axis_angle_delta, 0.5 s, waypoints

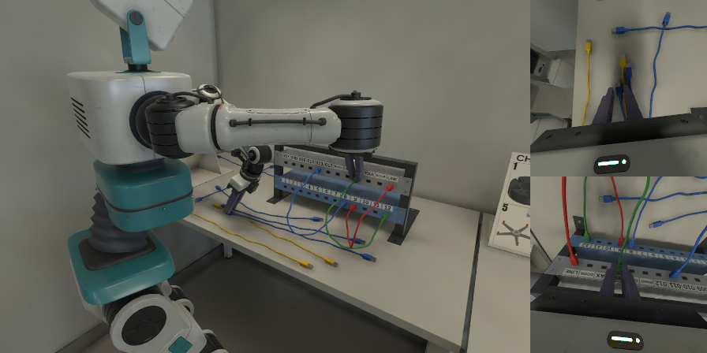R 625 -242 184, 48 13 -87, -26 97 0, 13. L 345 80 31, -17 47 -86, 94 34 0, 22. Base. Camera -152 -754 530, 58 73 -36, 78 -62 0

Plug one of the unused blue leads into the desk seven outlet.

right position: 0.2 0.1 0.1; rotation: 0.38 -0.91 0.15 0.7; gripper: 0.0
left position: 0.0 0.0 -0.8; rotation: -0.09 0.16 -0.98 0.1
base: 0.0 0.0 0.0
